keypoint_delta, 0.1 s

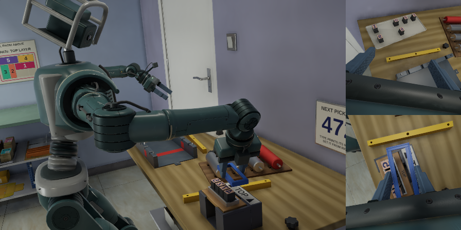R 127 404 814, -9 89 44, 98 -1 21, 45. L -58 325 1552, 76 64 -12, -16 0 -99, 110. Base. Camera 1353, -3 27 96, 100 10 0

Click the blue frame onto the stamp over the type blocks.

R477508488496499494473499503 L500500500 B500500500
